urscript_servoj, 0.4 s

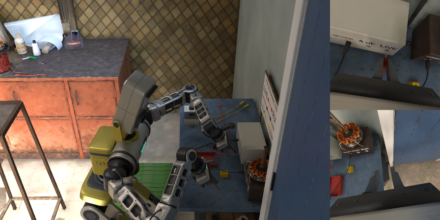R joints 85 45 -50 118 -105 103 49, 460 -167 970, 55 15 -82, 25 -97 0, 31. L joints 98 49 -95 116 -121 81 80, 513 198 835, 59 11 -80, 17 -98 0, 11. Torso joints 228. Base. Camera 521 -1236 2090, -19 80 -57, 98 21 -4
servoj([1.4896, 0.7936, -0.8705, 2.0607, -1.8329, 1.7975, 0.8521]) # right
rq_move(183) # right
servoj([1.7099, 0.8521, -1.6636, 2.0228, -2.1112, 1.4128, 1.3987]) # left
rq_move(230) # left
set_torso([0.228])
set_base([0.000, 0.000, 0.0000])

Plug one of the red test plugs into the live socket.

servoj([1.7035, 0.8438, -1.6581, 1.9796, -2.1031, 1.3922, 1.3698]) # left
rq_move(255) # left
set_base([0.000, 0.000, -0.0001])
